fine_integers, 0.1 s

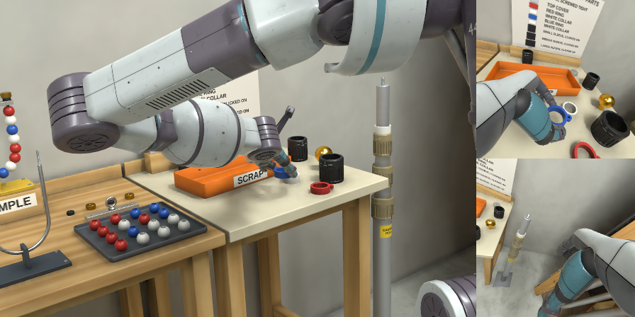R 539 -363 1166, 0 0 -100, 100 0 0, 119, tips 21 -14 152, 30 130 154, 6 130 155. L 638 169 882, 36 -61 -70, -86 -51 1, 28, tips 21 -25 153, 22 -91 154, 9 -55 79. Camera -815 522 1367, 95 -15 -29, -18 -98 -7
53909,-36313,116628,-22193,-22214,3,11900,2128,-1359,15191,2994,12959,15360,574,13027,15451,63828,16949,88189,22519,-12753,9343,2774,2145,-2484,15308,2188,-9053,15424,885,-5543,7879

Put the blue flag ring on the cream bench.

53987,-36377,116598,-22199,-22206,27,11900,2124,-1353,15192,2996,12954,15362,572,13023,15453,63691,17366,85388,22539,-12735,9338,1270,2253,-4065,15049,2384,-7490,15125,888,-5463,7947
